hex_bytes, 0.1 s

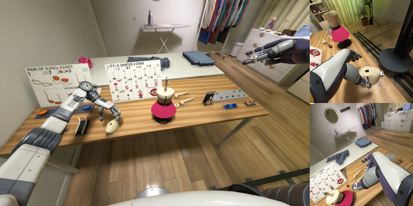R 340 151 380, -66 57 49, 60 0 80, 57, tips 15 -2 125, 15 96 126, 6 44 74, -10 40 66, -21 39 60. L -280 530 375, 9 90 -43, -100 9 -1, 91, tips 15 6 125, 21 -100 126, 3 -100 126, -13 -100 122, -28 -100 105. Base. Head -8 46. Camera 613, 0 72 70, 100 0 0

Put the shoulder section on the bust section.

8008008008008008006618008008008008008008008008008008008008008008007EF7FE8077A98128BE0DD800800800800800800800800800800800800800800800800800800800800
